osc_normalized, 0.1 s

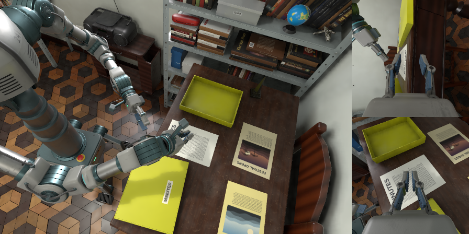R 674 6 88, 45 66 -60, 82 -57 -1, 7. L 488 46 13, 68 -70 -22, -28 3 -96, 46. Base. Camera 679 -342 785, -8 51 -86, 97 23 4

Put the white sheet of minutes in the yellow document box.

[-0.005, 0.000, 0.000, 0.006, 0.000, 0.003, 0.79, 0.000, 0.000, 0.000, 0.000, 0.000, 0.000, 0.05, 0.000, 0.000, 0.000]
